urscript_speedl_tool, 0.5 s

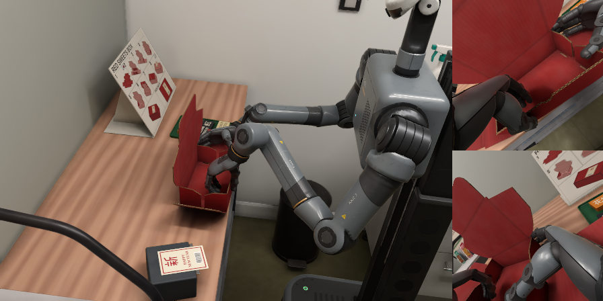R 6 869 1262, -20 19 -96, -97 9 22, 96, tips 23 -17 119, 30 112 120, 6 112 122, -19 113 117. L 50 886 1096, 19 98 -3, 97 -20 -17, 30, tips 17 -22 124, 25 -69 124, 6 -69 124, -15 -69 121. Base. Camera 931, 3 56 82, 100 -6 0

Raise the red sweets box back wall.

speedl(in_tool([0.000, 0.000, 0.000, 0.00, 0.00, 0.00]), a=5) # right
rq_move(2) # right
set_thumb([-0.001, -0.008, -0.003]) # right
set_index([0.001, 0.003, 0.000]) # right
set_middle([0.000, 0.001, 0.002]) # right
set_ring([-0.001, 0.003, -0.001]) # right
speedl(in_tool([-0.001, 0.006, -0.037, 0.00, 0.00, 0.00]), a=5) # left
rq_move(187) # left
set_thumb([0.001, -0.007, -0.001]) # left
set_index([0.000, 0.000, 0.000]) # left
set_middle([0.000, 0.000, 0.000]) # left
set_ring([0.000, 0.000, 0.000]) # left
set_base([0.000, 0.000, 0.000])
